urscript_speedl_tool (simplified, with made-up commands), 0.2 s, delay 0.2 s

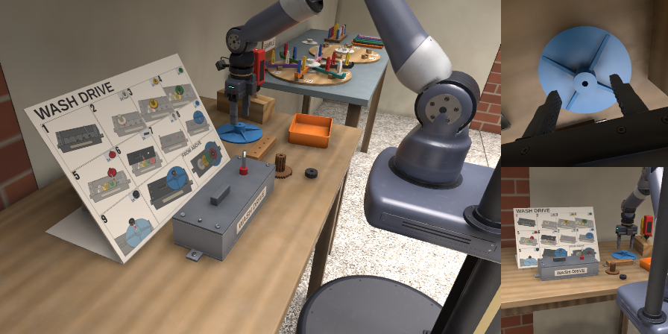R -13 435 1029, 0 100 0, 43 0 90, 66. Base. Camera 493, 2 51 86, 100 -4 0

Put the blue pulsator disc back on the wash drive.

speedl(in_tool([0.001, 0.001, 0.070, 0.00, 0.00, 0.00]), a=5)
rq_move(126)
set_base([0.000, 0.000, 0.00])
